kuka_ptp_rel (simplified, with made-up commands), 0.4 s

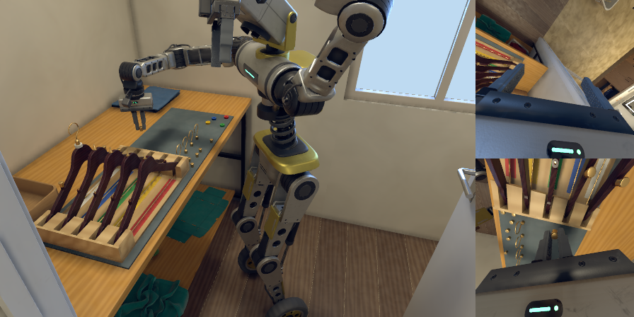R joints 72 47 -71 100 79 -98 150, 456 -224 566, 0 0 -100, 98 -18 0, 13. L joints 4 142 39 100 129 -110 22, 302 305 957, 19 35 -92, 12 92 37, 110. Torso joints 468. Base. Camera 498 940 1166, -29 -78 -56, -94 34 0

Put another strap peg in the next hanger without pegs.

R: PTP_REL {A1 2.71, A2 -16.45, A3 -2.13, A4 -12.65, A5 -2.40, A6 -0.31, A7 4.48}
R: GRIP(0.0)
L: PTP_REL {A1 0.02, A2 0.08, A3 0.06, A4 0.01, A5 0.08, A6 -0.02, A7 0.07}
